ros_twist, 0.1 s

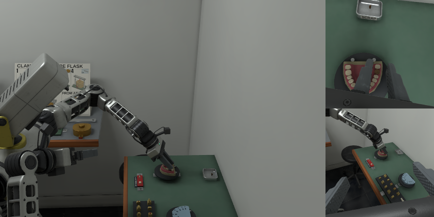R 296 -68 366, 36 85 -39, 90 -20 38, 110. L 536 349 76, 65 1 -76, 1 -100 0, 24. Camera 647 -926 975, -11 89 -44, 99 14 4

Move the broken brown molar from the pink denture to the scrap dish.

right_twist: {linear: {x: 0.000, y: 0.000, z: 0.000}, angular: {x: 0.00, y: 0.00, z: 0.00}}
right_gripper: {position: 0.110}
left_twist: {linear: {x: -0.003, y: 0.004, z: -0.031}, angular: {x: 0.00, y: 0.00, z: 0.00}}
left_gripper: {position: 0.024}
